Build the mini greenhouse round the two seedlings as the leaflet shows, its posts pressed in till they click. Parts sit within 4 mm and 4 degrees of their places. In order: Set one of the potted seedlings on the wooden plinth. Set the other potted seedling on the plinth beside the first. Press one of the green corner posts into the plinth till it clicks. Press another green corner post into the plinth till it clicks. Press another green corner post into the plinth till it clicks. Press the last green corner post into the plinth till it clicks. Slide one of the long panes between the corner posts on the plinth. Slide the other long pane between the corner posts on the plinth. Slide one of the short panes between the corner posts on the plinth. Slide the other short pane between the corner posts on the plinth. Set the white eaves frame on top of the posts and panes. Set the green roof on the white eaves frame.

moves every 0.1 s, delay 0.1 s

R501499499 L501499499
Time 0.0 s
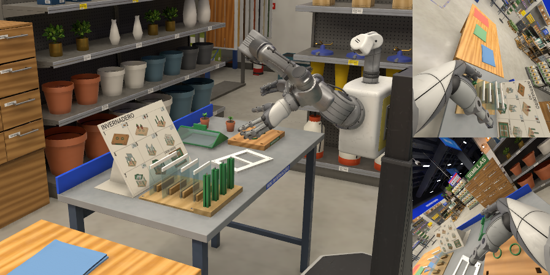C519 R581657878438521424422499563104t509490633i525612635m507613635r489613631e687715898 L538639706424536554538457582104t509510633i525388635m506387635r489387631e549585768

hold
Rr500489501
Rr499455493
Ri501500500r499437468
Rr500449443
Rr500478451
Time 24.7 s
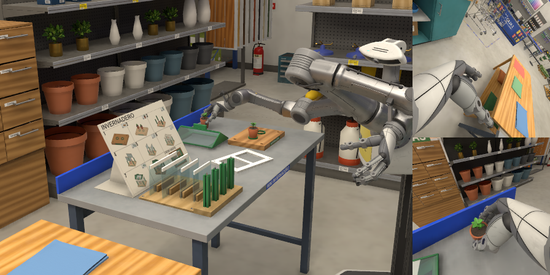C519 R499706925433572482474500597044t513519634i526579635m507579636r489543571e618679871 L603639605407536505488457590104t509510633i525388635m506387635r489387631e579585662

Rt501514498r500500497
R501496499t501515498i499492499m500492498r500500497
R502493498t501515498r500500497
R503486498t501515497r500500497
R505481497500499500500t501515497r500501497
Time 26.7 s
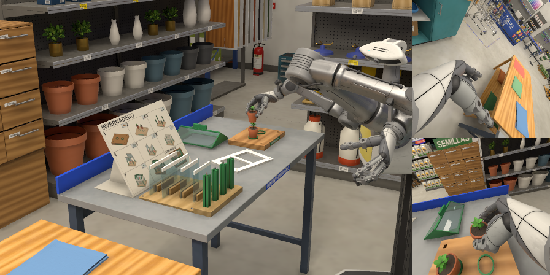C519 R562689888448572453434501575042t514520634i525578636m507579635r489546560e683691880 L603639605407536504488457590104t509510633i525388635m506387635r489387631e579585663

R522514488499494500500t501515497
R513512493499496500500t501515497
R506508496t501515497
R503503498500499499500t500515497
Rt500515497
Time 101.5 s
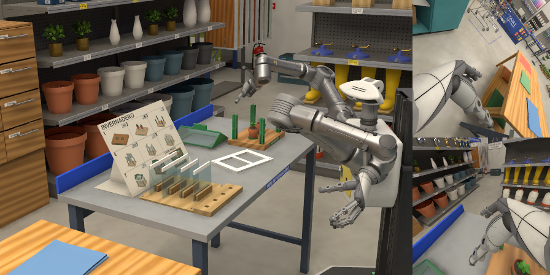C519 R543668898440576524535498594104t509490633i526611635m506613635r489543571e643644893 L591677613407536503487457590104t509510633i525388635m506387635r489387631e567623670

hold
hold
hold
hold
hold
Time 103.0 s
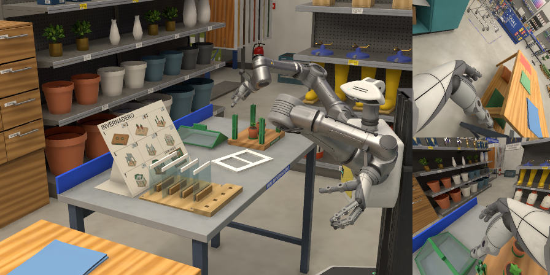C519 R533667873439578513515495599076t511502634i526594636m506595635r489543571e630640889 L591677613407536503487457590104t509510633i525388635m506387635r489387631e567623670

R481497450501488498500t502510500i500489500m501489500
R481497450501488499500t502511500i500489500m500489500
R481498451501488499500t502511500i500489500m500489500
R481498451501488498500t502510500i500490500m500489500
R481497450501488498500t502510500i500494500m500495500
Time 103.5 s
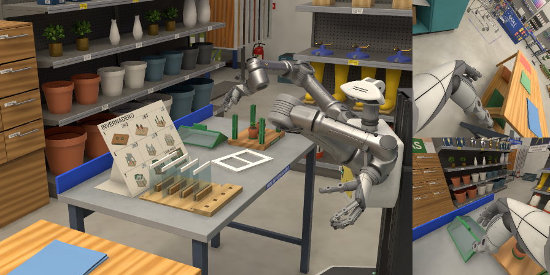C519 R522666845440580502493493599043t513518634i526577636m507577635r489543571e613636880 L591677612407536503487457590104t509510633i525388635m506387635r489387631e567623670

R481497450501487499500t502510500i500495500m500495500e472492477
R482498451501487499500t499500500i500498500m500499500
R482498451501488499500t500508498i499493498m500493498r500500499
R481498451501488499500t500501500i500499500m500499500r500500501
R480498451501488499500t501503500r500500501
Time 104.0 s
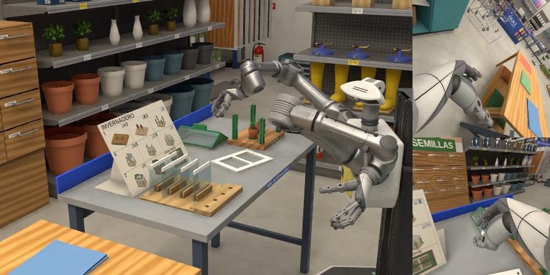C519 R511665818444582490470491595024t515528634i525568635m507569635r489543571e597632867 L591677612407536503487457589104t509510633i525388635m506387635r489387631e567623670

R481498451501488498500t500501501
R481498450500488499500t501510498i499496498m500495498r500500499
R481499451500488499500t502522493i498489496m499489495r500500497
R481500452501488499500t500499500i500502500m500501500r500501500
R481500451501488499500t498492503r500500501
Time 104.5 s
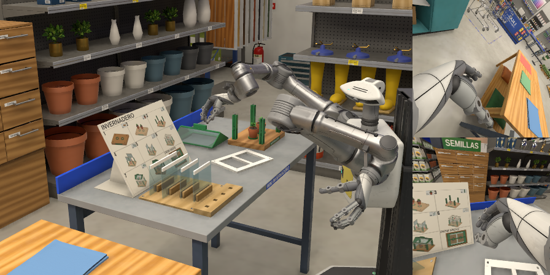C519 R500665790450585480450491586006t517541632i524563633m507563633r489543570e583631851 L591677612407536503487457589104t509510633i525388635m506387635r489387631e567623670

R481500451501488499500
R481500451500488499500
R481501452500488499500
R480502452501488499500
R480503452501488499500
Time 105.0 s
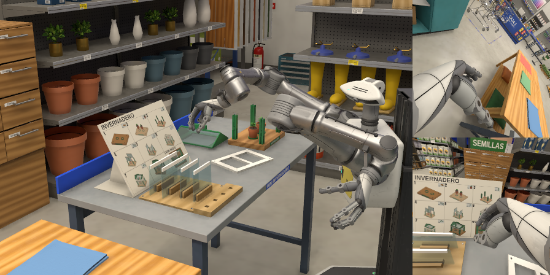C519 R489666763459587472431491572019t516533635i525569635m507568635r489543571e572633832 L591677612407536503487457589104t509510633i525388635m506387635r489387631e567623670

R480504452500488500500
R481507454500488500500
R482511458500489500500
R485514467500491500500
R489514477500494500500
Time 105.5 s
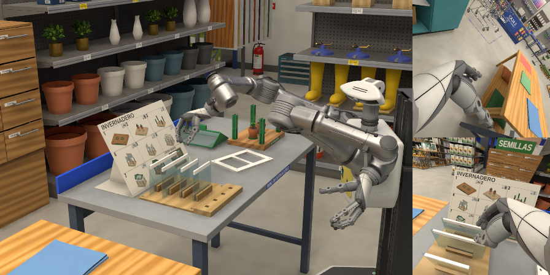C519 R478671734470589465416492554020t516533635i525569635m507568635r489543571e564640808 L591677612407536503487457589104t509510633i525388635m506387635r489387631e567623670

R494510488500497500500
R498505495
R500502499499499501500
hold
hold
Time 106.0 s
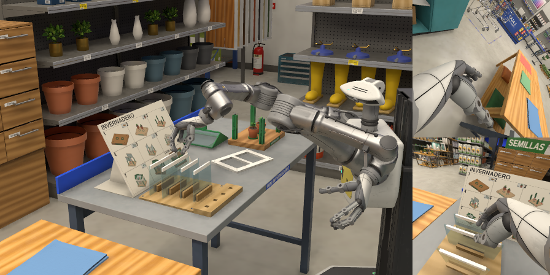C519 R475675728472589464414493550020t516533635i525569635m507568635r489543571e562643805 L591677612407536503487457589104t509510633i525388635m506387635r489387631e567622670

R501498501
hold
hold
R501499501
hold
R501499502
R501499503
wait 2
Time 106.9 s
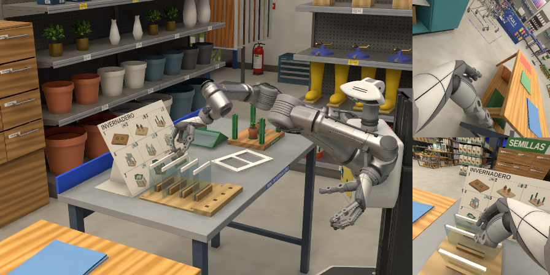C519 R475675729472589464413493549020t516533635i525569635m507568635r489543571e562643805 L591677612407536503487457589104t509510633i525388635m506387635r489387631e567622670

hold
R501502500
R500506499
R497512497501501500500
R496516495t500502500m500499501
R496516494t500503499m500501500
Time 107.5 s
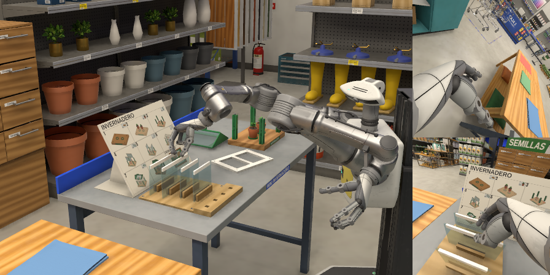C519 R474678728472589464414492550020t516533635i525569635m507568635r489543571e562644804 L591677612407536503487457589104t509510633i525388635m506387635r489387631e567623670

R496514496t501511497i500496499m500496498r500500499
R498510497t500501500i501500500m500498500r500500501
R499505499t500499500i500501500m500501500r500500501
Rt500508497i499496499m499496499r500500499
Rt502521492i498489497m499490496r500500497
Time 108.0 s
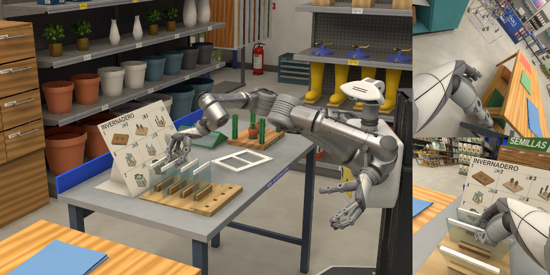C519 R472685725472589465414492550014t516537634i526568635m507566635r489543572e561648801 L591677612407536503487457589104t509510633i525388635m506387635r489387631e567622670

Rt499497501i500502501m500501501r499500500
Rt498492502i501503502m501504502r500500501
Rt501514495i500495498m500494498r500501500
R501499501t505539479i497480491m499480490r500500497
Rt509551464i496473486m498473484r500500497
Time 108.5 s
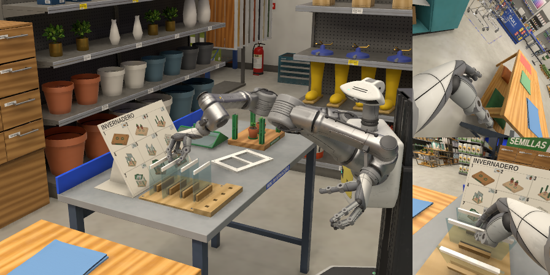C519 R471685726472589465414492550007t517540633i525564635m507563634r489544571e561648801 L591677612407536503487457589104t509510633i525388635m506387635r489387631e567622670

Rt508547465i496477488m497477486r500500497
Rt508547465i497476488r500500497
R500496502t507547466m498476485r500500497
R500492502t507547466r500501497
R501485502t508547465r500501497
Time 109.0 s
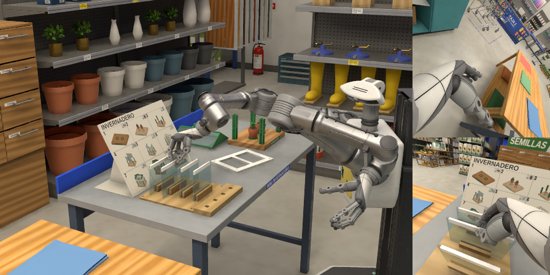C519 R472685725472589465414492550000t518544632i524560633m506559633r489544565e561648801 L591677612407536503487457589104t509510633i525388635m506387635r489387631e567623670

R502476504t508548465r500501497
R507469511t507547465r500501497
R511468519t507547465
R514469529t507547465r500501499
R518473538499500500500t507547465
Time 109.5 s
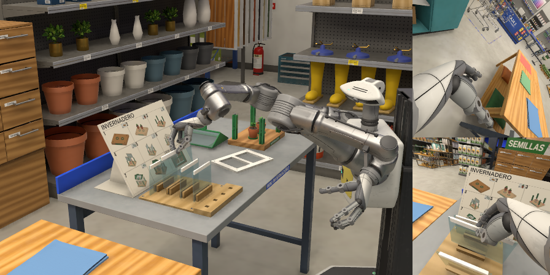C519 R474674729471589465414492550000t518545631i524561634m506559633r489545561e563642804 L591677612407536504487457589104t509510633i525388635m506387635r489387631e567622670

R521477544t507546466
R523480548t507546466i497475486r500501500
R524483549500500500500t507546466
R524485550t507546466
R525486550500499500500t507546466
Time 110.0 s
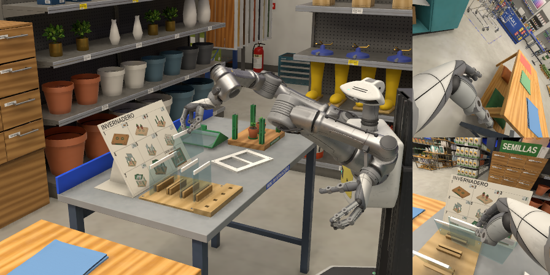C519 R484662752470588464414491551000t518545631i524561634m506559633r489547560e570635829 L591677612407536504487457589104t509510633i525388635m506387635r489387631e567622670

R525487550t506546466
R524487550t506546466
R524487550t506546466
R525488551500500500500t506546466
R525488551t506546466
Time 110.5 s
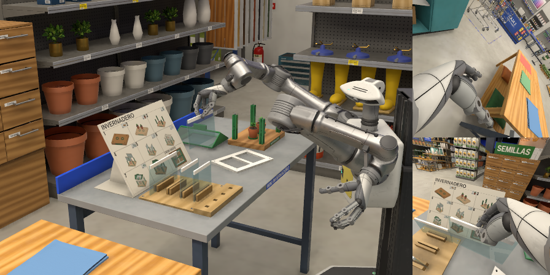C519 R499654782469588464414491550000t518545631i524561634m506559633r489547560e587635859 L591677612407536504487457589104t509510633i525388635m506387635r489387631e567623670

R524489551t506546466
R524489550499500499500t506546466
R524490550499500500500t506546466
R525490550t506546466
R525490550t506546466
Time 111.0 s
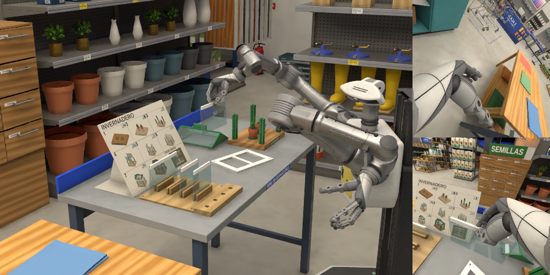C519 R510650806469587463414491550000t518545631i524561634m506559633r489547560e602637875 L591677612407536504487457589104t509510633i525388635m506387635r489387631e567623670

R524491550t505546466e538506523
R524491549t505546467e540505521
R524491549500500500500t505546467
R524491549t505546467
R524492550t505546467
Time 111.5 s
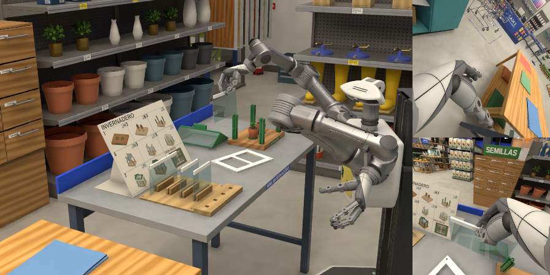C519 R523645833468587462414490550000t518545631i524561634m506559633r489547560e625641887 L591677612407536504487457590104t509510633i525388635m506387635r489387631e567623670

R525493550499500500500t505546467
R525494549t505546467
R525495549t505546467
R524496549t505546467
R524500549500500501500t505546467
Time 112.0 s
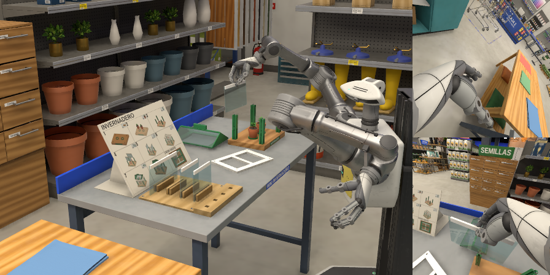C519 R538642863468587461414491550000t518545631i524561634m506559633r489547560e649646893 L591677613407536504487457590104t509510633i525388635m506387635r489387631e567623670

R523504546t505546467
R519508537t504546467
R513511526t504546467
R508509514t504546467
R504505506t504546467
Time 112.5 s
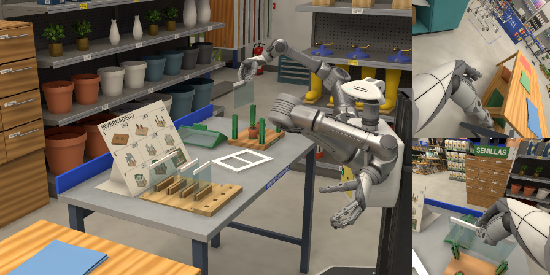C519 R547646884467586461414490550000t518545631i524561634m506559633r489547560e662647893 L591677613407536503487457590104t509510633i525388635m506387635r489387631e567623670

R502502501t504546467
Rt504546467
Rt504546467
Rt504546467
Rt504546467
Rt504546467
Rt503546467
Rt503546467
R501498498t503546467
R501498497t503546468
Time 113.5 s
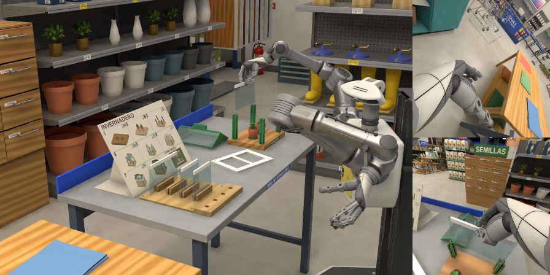C519 R548647885467586461414490550000t518545631i524561634m506559633r489547560e663647893 L591677613407536503487457590104t509510633i525388635m506387635r489387631e567623670

Rt503545468
Rt503545468
Rt503546468
Rt503546468
R502499498500499501500t503545468
R502499498500498502500t503545468
R503500499501497504500t502545468
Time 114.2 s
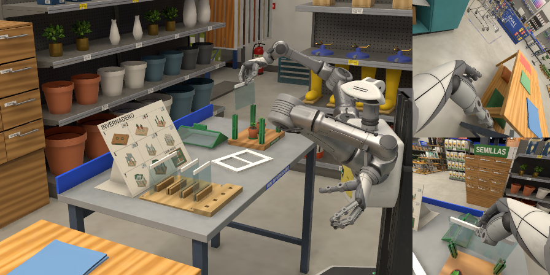C519 R548647884467586461414489549000t518545631i524561634m506558633r489547560e664647893 L591677613407536503487457590104t509510633i525388635m506387635r489387631e567623670

R503501499502496505500t502545468
R504501498502496505500t502545468
R503500498501497504500t502545468e506504500
Rt502545468
R501499499t502545468
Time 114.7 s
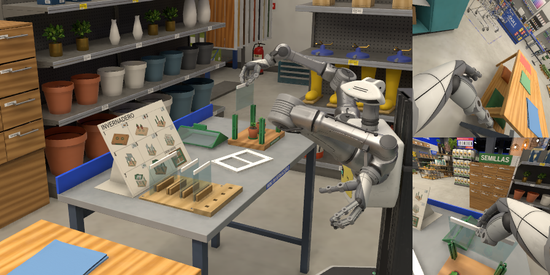C519 R549648884463584461412482544000t518545631i524561634m506558633r489547560e668648893 L591677613407536503487457590104t509510633i525388635m506387635r489387631e567623671

Rt502545468
Rt502545468
Rt502545468
R501499499t502545468
R501502499t501545468
R502504499t501545468
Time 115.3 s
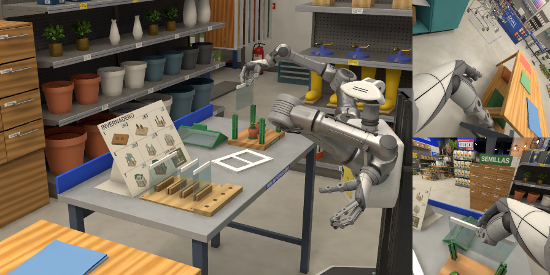C519 R549648884463584461412482544000t518545631i524561634m506558633r489547560e668648893 L591677613407536503487457590104t509510633i525388635m506387635r489387631e567623671

R502504499t501545468
R501503499500500501500t501545468
R501502499t501545468
R501502500t501545468
R501502500t501545468
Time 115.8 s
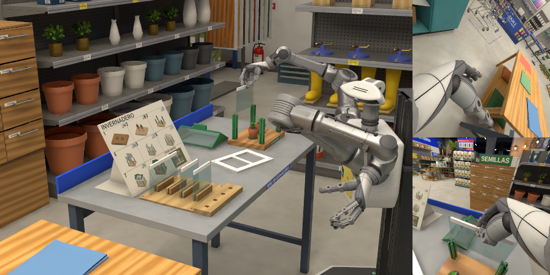C519 R549651884462584461412481544000t518545631i524561634m506558633r489547560e670648893 L591677613407536503487457590104t509510633i525388635m506387635r489387631e567623671

R502501500t501545468
R502500499501500499500t501545468
R500500497503500498500t501545468
R499500496503500498500t500545468
R499500496503500499500t500545469
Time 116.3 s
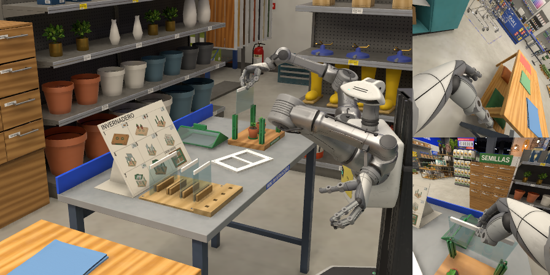C519 R549653884464585462412482544000t518545631i524561634m506558633r489547560e670648893 L591677613407536503487457590104t509510633i525388635m506387635r489387631e567623671

R500501496t500545469
R501503497t500545469
Rt500545469
R501500499t500545469
Rt500545469
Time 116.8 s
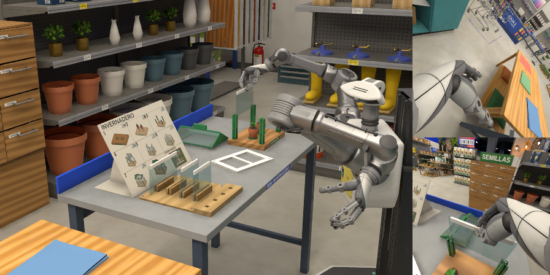C519 R549654883465587465412481543000t518545632i524561634m506558633r489547560e669648893 L591677613407536503487457590104t509510633i525388635m506387635r489387631e567623671

Rt500545469
Rt500545469
R501502499t500545469
R501507499t500545469
R501515499t500545469
R501523499500500499500t500545469
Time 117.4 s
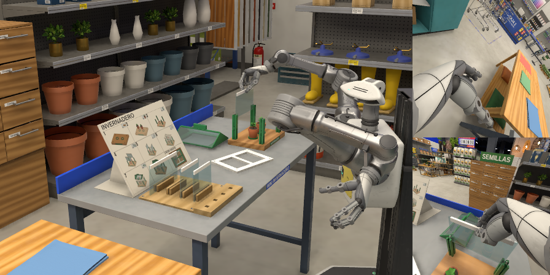C519 R548658883465587465412481543000t518545632i524561634m506558633r489547560e671648892 L591677613407536503487457590104t509510633i525388635m506387635r489387631e567623671

R501529499t500545469
R501531499t500545469
R501531499t500545469
R501529499501500500500t500545469
R501524499t500545469
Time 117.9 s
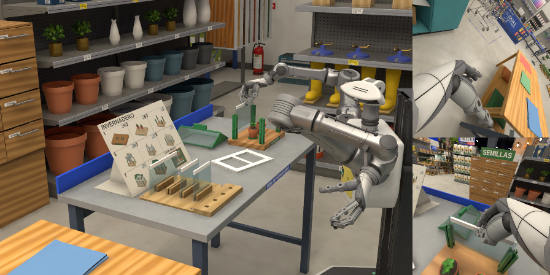C519 R548674883465587465411482543000t518545632i524561634m506558633r489547560e674648892 L591677613407536503487457590104t509510633i525388635m506387635r489387631e567623671

R501517499t500545469
R501511499t500545469
R501506499t500545469
Rt500545469
R501499499t500545469
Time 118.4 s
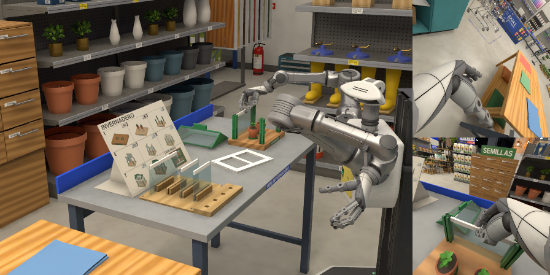C519 R548682883465587465412482543000t518545632i524561634m506558633r489547560e675649892 L591677613407536503487457590104t509510633i525388635m506387635r489387631e567623671

Rt500545469
Rt500545469
Rt500545469
Rt500545469
R501499499t502539476i497478489m499480488
Rt498518492i499490496m500491495
Rt500500499i499500500m499500500
Rt500500499i499501500m499500500
Rt500501500i499500500
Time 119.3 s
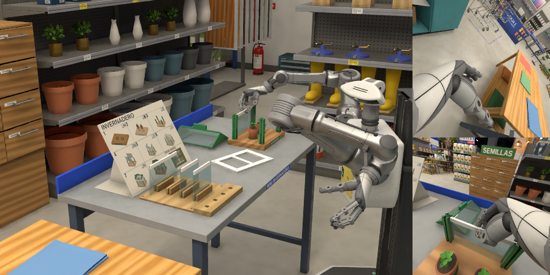C519 R548681883465587465412482543002t517542632i524562634m506560633r489547560e675648892 L591677613407536503487457590104t509510633i525388635m506387635r489387631e567623671

R502496500t500501500i499500500m500500499
R504492502t500500499i500501500m500502500
R505484502t499496500i500505500m500505500r500499501e501503501
R505476500t499491501i501508500m501508501r500498505
R498472491t499492502i501507501m501506501r500497507
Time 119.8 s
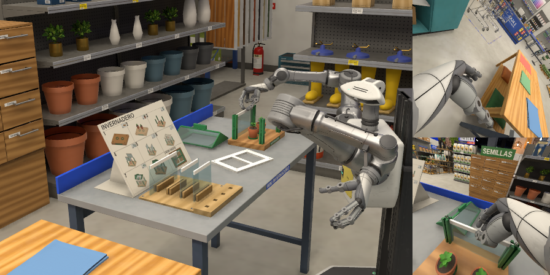C519 R550676884465587465412482543012t517538632i524567634m506565634r489546562e676649892 L591677613407536503487457590104t509510633i525388635m506387635r489387631e567623671

R491471479t499495502i502503501m501503501r500498507
R483475467500501499500i501500501r500499505
R478481458i501498501m500500501r500500503
R475487454i500498500r500500502
R474490452500500500500
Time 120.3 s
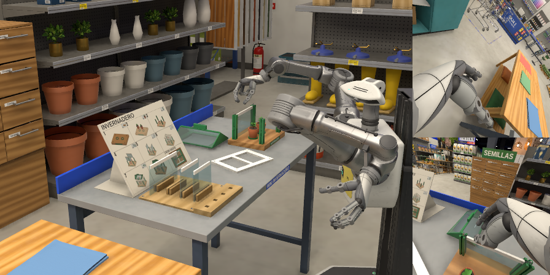C519 R541665869466587465412483544020t516533634i526570636m507568635r489544570e665648893 L591677613407536503487457590104t509510633i525388635m506387635r489387631e567623671

R474492451
R474494450500501500500
R474496450e450495494
R474497450500501499500
R474497451
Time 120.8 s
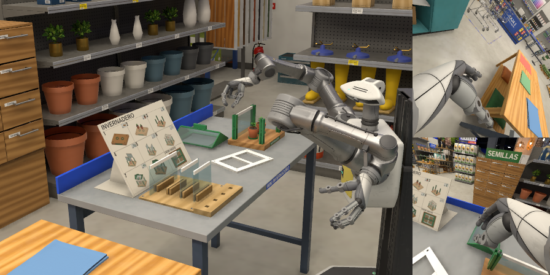C519 R526662843466588466412484545020t516533634i525569635m507568635r489544571e640647893 L591677613407536503487457590104t509510633i525388635m506387635r489387631e567623671

R473499451
R473500451
R474500451500501500500
R475500451e453491472
R474501451e456491470
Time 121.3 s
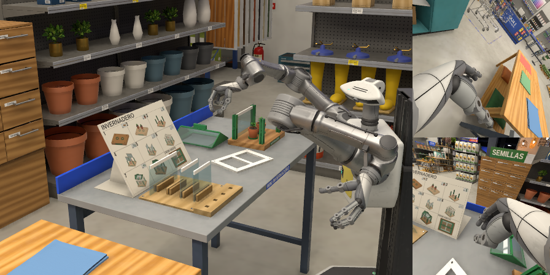C519 R511662816467588466412485546020t516533634i525569635m507568635r489544571e612644884 L591677613407536503487457590104t509510633i525388635m506387635r489387631e567623670

R474501451499501500500
R474502452
R474503453
R474503452
R474503452500501500500
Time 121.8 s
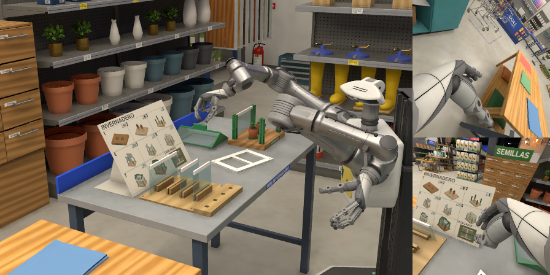C519 R496664790468588466413486547020t516533634i525569635m507568635r489544571e589640865 L591677612407536503487457589104t509510633i525388635m506387635r489387631e567623670

R474503452
R474504452
R474505453500501500500
R474505453
R473506453
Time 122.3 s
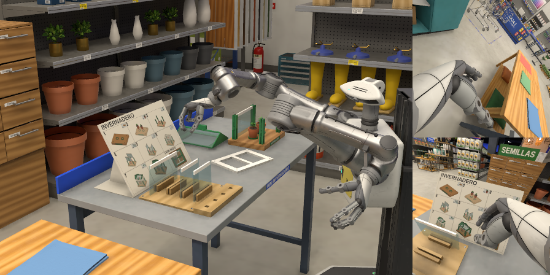C519 R481666763469589466413488548020t516533634i525569635m507568635r489544571e572640840 L591677612407536503487457589104t509510633i525388635m506387635r489387631e567622670

R474508454499501501500
R474509455
R477510461
R482513469
R488511481
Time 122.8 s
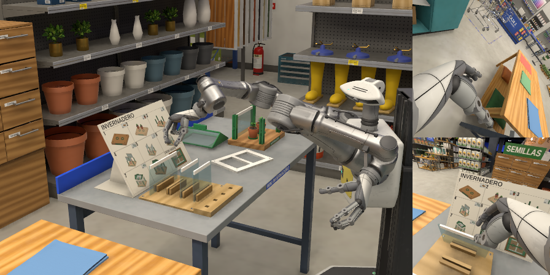C519 R467672739469589466414488549020t516533634i525569635m507568635r489544571e563643812 L591677612407536503487457589104t509510633i525388635m506387635r489387631e567622670

R493507491
R497503498
R500501500500501500500
hold
hold
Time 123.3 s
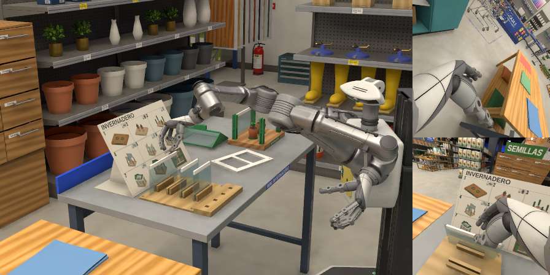C519 R464675735468589466414488550020t516533634i525569635m507568635r489544571e561646803 L591677612407536503487457589104t509510633i525388635m506387635r489387631e567622670

hold
R501499502
hold
R501499502
R501499503
R501499504
hold
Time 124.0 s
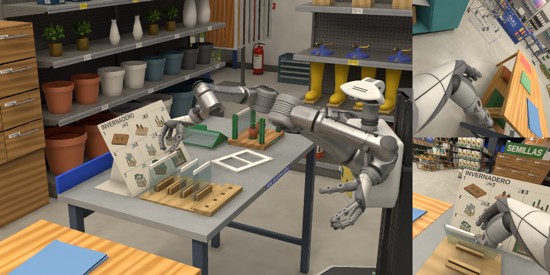C519 R464675735468589467414488550020t516533634i525569635m507568635r489544571e561646803 L591677612407536504487457589104t509510633i525388635m506387635r489387631e567622670

hold
hold
R501502499
R499506498
R497511497
R496515495t500501500i500499500m500498500
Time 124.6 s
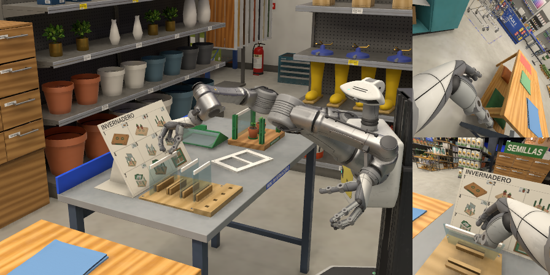C519 R463677735468589467414488550020t516533634i525569635m507568635r489544571e561647803 L591677612407536503487457589104t509510633i525388635m506387635r489387631e567622670

R495516494t500504499m500498499
R495514495499500501500t502517495i499492498m500492497r500500498
R498509497t500501500i500498500m500499500r500500501
R500505498t500508498i499495499m500496499r500500499
Rt500510497i499494498m500495498r500500497
